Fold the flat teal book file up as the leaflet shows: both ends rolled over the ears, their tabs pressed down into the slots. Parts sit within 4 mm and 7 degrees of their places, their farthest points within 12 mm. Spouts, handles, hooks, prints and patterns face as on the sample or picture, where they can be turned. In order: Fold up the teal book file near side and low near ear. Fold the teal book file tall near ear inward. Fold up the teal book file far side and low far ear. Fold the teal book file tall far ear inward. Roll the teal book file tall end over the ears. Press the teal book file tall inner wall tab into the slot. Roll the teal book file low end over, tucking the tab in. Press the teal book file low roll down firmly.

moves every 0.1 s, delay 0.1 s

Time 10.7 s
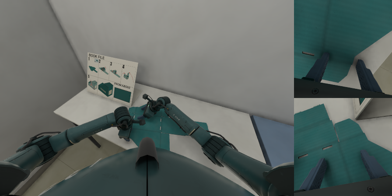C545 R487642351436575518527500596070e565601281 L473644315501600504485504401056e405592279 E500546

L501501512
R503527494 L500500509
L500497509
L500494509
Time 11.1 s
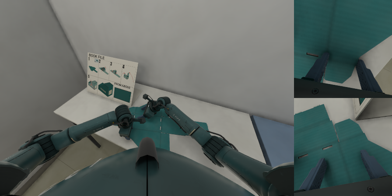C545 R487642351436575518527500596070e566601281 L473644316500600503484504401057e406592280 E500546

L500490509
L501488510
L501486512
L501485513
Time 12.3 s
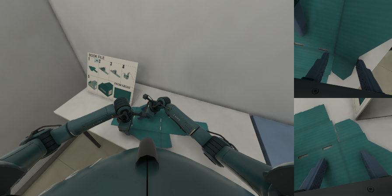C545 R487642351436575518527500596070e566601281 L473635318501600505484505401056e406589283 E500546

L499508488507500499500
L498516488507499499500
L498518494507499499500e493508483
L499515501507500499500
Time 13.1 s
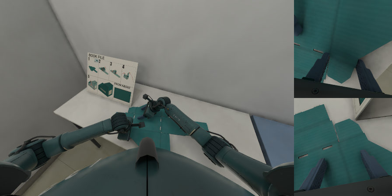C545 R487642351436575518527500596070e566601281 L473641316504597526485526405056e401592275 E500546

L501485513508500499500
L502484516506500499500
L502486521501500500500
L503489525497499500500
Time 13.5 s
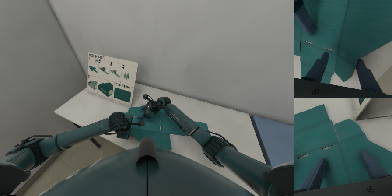C545 R487642351436575518527500596070e566601281 L474634319505595530485531406057e401591277 E500546

L503492528495499500500
L504496528495500500500
L503499525496500500500
L503499522498500500500
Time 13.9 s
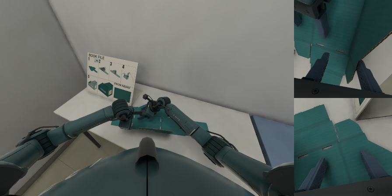C545 R487642351436575518527500596070e566601281 L475631328504597523485523404056e406589284 E500546

L502500516499500500500
L501500510
L500499502498500500500
L499497496496500501500
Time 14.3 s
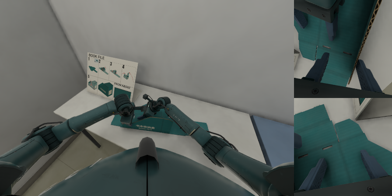C545 R487642351436575518527500596070e566601281 L475631331503598521485521403056e408588286 E500546

L497494489493500501500
L496492483490500499500
L494491481491501493500
L492492480493501487500
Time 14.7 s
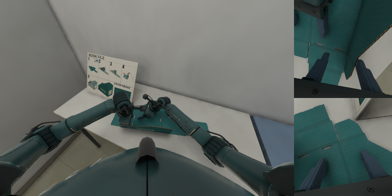C545 R487642350436574518527500596070e565601281 L474628324506599510485511402056e405587284 E500546

L491494481495501484500
L491495481495501483518e471501470
L489497481495502483500
L486500479495502483500
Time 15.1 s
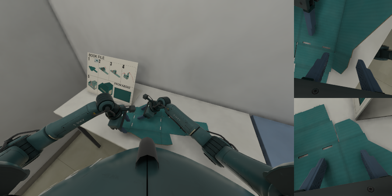C545 R487642350436574518527500596070e566601281 L470625315530595503486507401065e393587272 E500546

L483504477495501484500
L482507476495501484500
L483509477495501483500
L485512481495501483500
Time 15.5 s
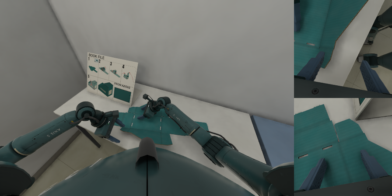C545 R487642351436575518527500596070e566601281 L463626305552585496486504401074e380581256 E500546

L489515486495501483500
L493517491496501484500
L497519496496501484500
L499519499496501486500
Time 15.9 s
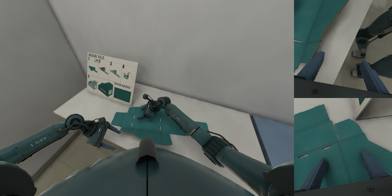C545 R487642351436575518527500596070e566601281 L460633300570570491486502401074e376579247 E500546

L501515500497501489500
L501510500498501493500
L500506501
L500503502499500499500
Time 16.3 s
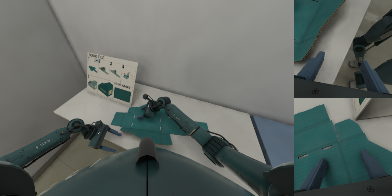C545 R487642350436575518527500596070e566601281 L460637299578562488485501401074e378582245 E500546

hold
hold
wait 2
L499502502
hold
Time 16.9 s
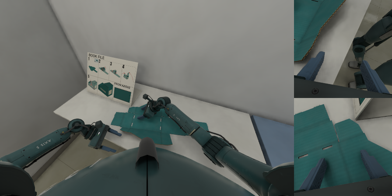C545 R487642350436575518527500596070e566601281 L460637299578561488485500401074e379583245 E500546

hold
L500501502
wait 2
L500501505500500500500
L501501508501500500500
L502502513503501500500
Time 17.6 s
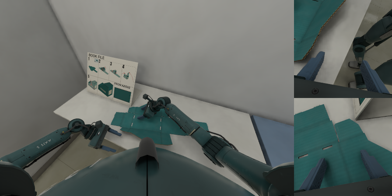C545 R487642351436575518527500596070e566601281 L460637300578562488485501401074e379583246 E500546

L503502518504501499500
L503501521505500499500
L505499522507500499500
L506499522509500499500
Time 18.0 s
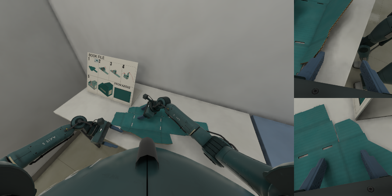C545 R487642351436575518527500596070e566601281 L461638307578561492484507402073e382586249 E500546

L508498521510500498500
L510498519510500498500
L513498517509499498500
L516499513508499499500
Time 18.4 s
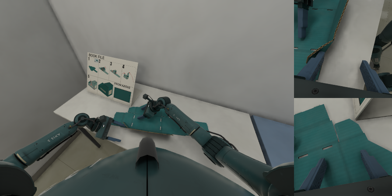C545 R487642351436575518527500596070e566601281 L465636314580560500484522404073e385589251 E500546

L518500509507500499500
L519500505504500499500
L520500502502500499500
L519501501
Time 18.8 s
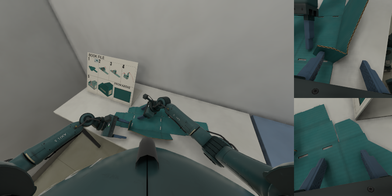C545 R487642350436575518527500596070e566601281 L473636317581559506485530406074e388592253 E500546

L516501503500500500483
L513501506
L511502507500500500468
L509502508
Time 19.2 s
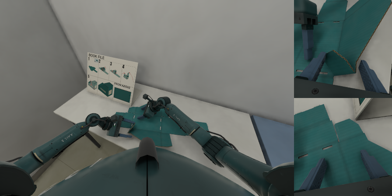C545 R487642350436575518527500596070e566601281 L479635318581559506485531406059e391594255 E500546

L508503508500500500490
L508503508500500500480
L508504506499500500475
L507503504
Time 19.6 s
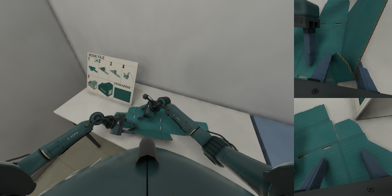C545 R487642351436575518527500596070e566601281 L483636320581558506485531406039e394596258 E500546

L506503503
hold
hold
hold
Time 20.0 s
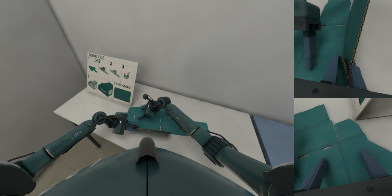C545 R487642351436575518527500596070e566601281 L484636321581559506485531406020e395596258 E500546

L500502502500500500490
L500502502500500500490
hold
hold
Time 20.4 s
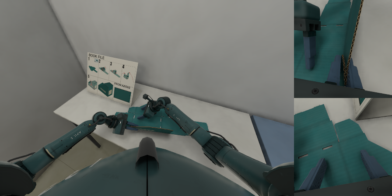C545 R487642351436575518527500596070e566601281 L485636321581559507485531406010e395596258 E500546

L500502502499500500503
L500502502499500500497
hold
L500502502500501500500
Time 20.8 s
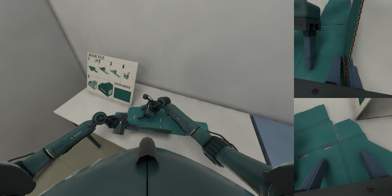C545 R487642351436575518527500596070e566601281 L485636321581558507486531406009e395596258 E500546

hold
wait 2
R504522495 L500501501
R504516496
R503504497 L500500501
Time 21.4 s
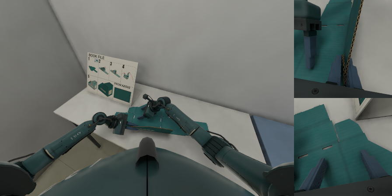C545 R487642350436575518527500596070e566601281 L485636321581558507486531406009e395596258 E500546

R503491498
R505474499500499498500 L499499499
R507458502502499500500 L498498493500500500500
R512452500502498501500e513492506 L495499484500494501500
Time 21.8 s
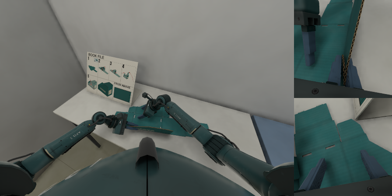C545 R488635349439577517527500596070e569599282 L484636320581558507485531406009e394596256 E500546

R516450498502497502500e515492505 L493501479500489501500
R518450496502496503500 L493501479500489500500
R520452494502496503500 L495501484499492500500
R521460488502497502500 L498501492
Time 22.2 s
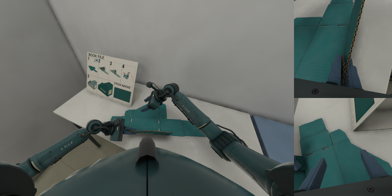C545 R495614348436575517523497597070e576595284 L482635312579558518498532405009e388593246 E500546

R521468481502497502460
R522479472502496503460
R524488465502496503460e528506473
R526496458502496503460e531508464
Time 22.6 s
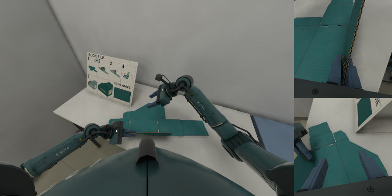C545 R504601339432572516518495598055e587595278 L482635311579558519500531405009e388593246 E500546

R526501455502496502463e533506459
R527505455502496502500e534503456
R527506458503496503500
R528508460502497503500
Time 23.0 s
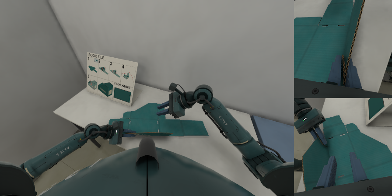C545 R516602321429569515513492599019e601596260 L482636311579558519500531405009e388593246 E500546

R529509461502497503500
R529511461502496502500
R528512461502496502500
R522516467502496503500e518481450
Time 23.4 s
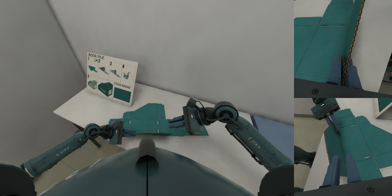C545 R527605304426566514508489599013e615588238 L482636311579558519500531405009e388593246 E500546

R516522473502496503500
R506531485502496502500
R498536495502497502500
R491538502502497502500
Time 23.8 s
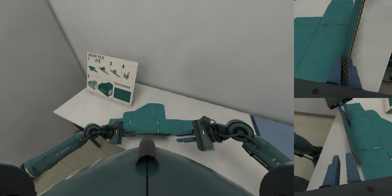C545 R532615295423562512504486599013e615587226 L482636311579558519500531405009e388593246 E500546

R489535505502497502500
R490527506502497501500
R494518505501498501500
R497509503
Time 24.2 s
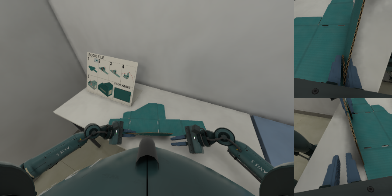C545 R528628297420560511500483598013e610593227 L482636311579558519500531405009e388593246 E500546

hold
hold
hold
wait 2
L500500498
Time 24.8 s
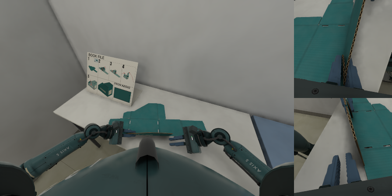C545 R528629297420559510500483598013e610593227 L482636311579558519500531405009e388593246 E500546

hold
hold
hold
B499498498
B496493492
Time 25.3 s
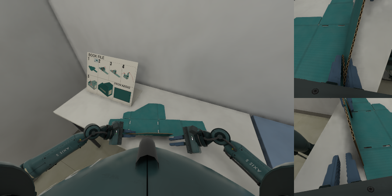C545 R528629297420559510500483598013e610593227 L482636310579558519500531405009e388593245 E500546

B491486484
B486478475
B483472469
B481468465
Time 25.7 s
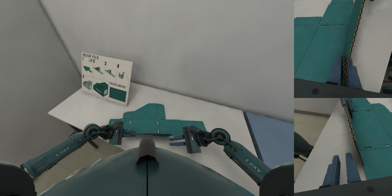C545 R528629297420559510500483599013e612593224 L482636310579558519500531405009e390593246 E500546

L500500500 B481468464
B481468464
B482471467
B485475472
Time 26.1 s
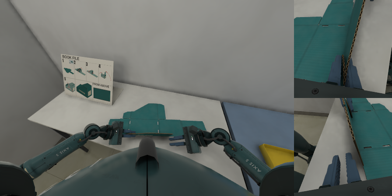C545 R528629297420559510500483598013e611593225 L482636310579558519500531405009e390593246 E500546

B489482479
B494489488
L499501500500500500500
hold
